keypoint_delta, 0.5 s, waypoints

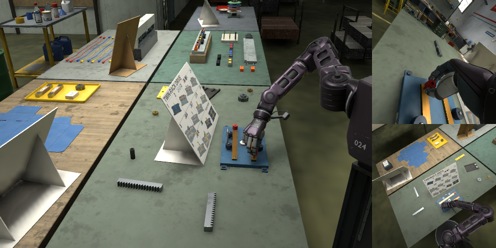R 240 684 1088, -7 99 -12, -61 -14 -78, 16, tips 13 24 104, 20 52 105, 5 53 105, -8 35 51, -18 34 46. Base. Camera 739, -1 46 89, 100 2 0

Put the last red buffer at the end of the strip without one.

R502516499502502507492499495t500495500i500504500m500505500r500500499l500500500 B500500500
